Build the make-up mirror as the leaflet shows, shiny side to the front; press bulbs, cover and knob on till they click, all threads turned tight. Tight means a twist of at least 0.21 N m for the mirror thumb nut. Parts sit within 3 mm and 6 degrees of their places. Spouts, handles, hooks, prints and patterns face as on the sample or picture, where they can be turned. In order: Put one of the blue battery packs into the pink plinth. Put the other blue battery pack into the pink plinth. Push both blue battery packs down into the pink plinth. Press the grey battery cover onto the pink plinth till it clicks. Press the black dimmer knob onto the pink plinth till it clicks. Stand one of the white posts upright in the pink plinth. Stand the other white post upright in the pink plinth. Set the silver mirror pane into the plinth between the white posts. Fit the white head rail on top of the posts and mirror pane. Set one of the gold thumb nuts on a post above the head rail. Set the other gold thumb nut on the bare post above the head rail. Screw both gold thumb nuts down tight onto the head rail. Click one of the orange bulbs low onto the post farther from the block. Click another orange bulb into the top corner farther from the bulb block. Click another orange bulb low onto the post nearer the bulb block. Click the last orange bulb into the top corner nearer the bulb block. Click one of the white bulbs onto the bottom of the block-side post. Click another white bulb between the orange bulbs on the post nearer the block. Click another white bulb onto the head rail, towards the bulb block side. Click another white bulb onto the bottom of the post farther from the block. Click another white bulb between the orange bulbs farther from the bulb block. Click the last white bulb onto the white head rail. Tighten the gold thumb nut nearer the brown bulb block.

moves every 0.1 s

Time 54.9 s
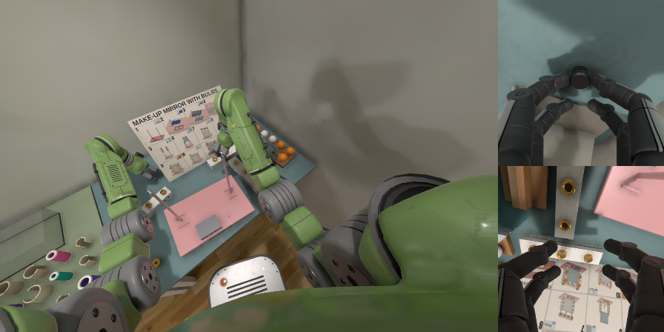C555 R480635362487598512438502422055t518464647i518536646m482536646r482465646e523609295 L387668357512597523411500546022t518517648i518479648m482484647r482515647e420620278

Lt500502499i500499499m500505500r500496500
Lt500493498i500509497m500504498r500495498
L501500499t500488496i500515495m500511495r500489495
Lt500485495i500520493m500514493r500486493
Lm500511495
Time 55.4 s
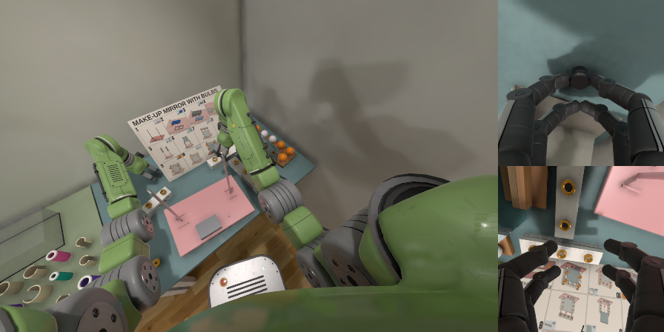C555 R480635362487598512438502422055t518464647i518536646m482536646r482465646e523609295 L387668357512597523411500546020t518516647i518480647m482494643r482506643e420620278

hold
L501499499m500506498r500494497
L501495499
L501490499501500501500
L501480497503500501500
L502469493506501502500
